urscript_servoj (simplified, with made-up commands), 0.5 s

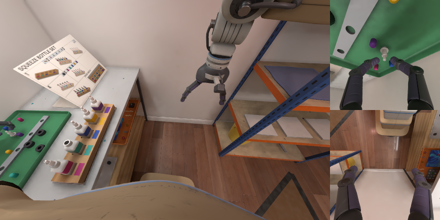R joints 121 5 -103 84 -84 30 77, 397 -99 1067, 0 0 -100, 0 100 0, 126, tips 0 -74 146, 0 74 147. L joints 115 56 126 62 37 12 98, 255 812 892, 27 31 -91, -76 65 0, 25, tips 0 21 146, 0 -21 147. Torso joints 515. Base. Camera 95 12 1377, 61 6 -79, 11 -99 0
right: servoj([2.1095, 0.0887, -1.7903, 1.4655, -1.4620, 0.5318, 1.3485])
right: rq_move(0)
right: set_thumb([0.000, -0.074, 0.146])
right: set_index([0.000, 0.074, 0.147])
left: servoj([2.0137, 0.9815, 2.2016, 1.0834, 0.6497, 0.2024, 1.7066])
left: rq_move(205)
left: set_thumb([0.000, 0.021, 0.146])
left: set_index([0.000, -0.021, 0.147])
set_torso([0.515])
set_base([0.000, 0.000, 0.0000])

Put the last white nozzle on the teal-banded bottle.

left: servoj([1.9171, 1.0152, 2.3069, 1.0330, 0.6191, 0.1929, 1.7046])
left: rq_move(238)
left: set_thumb([0.000, 0.012, 0.146])
left: set_index([0.000, -0.012, 0.147])
set_base([0.000, 0.000, -0.0001])
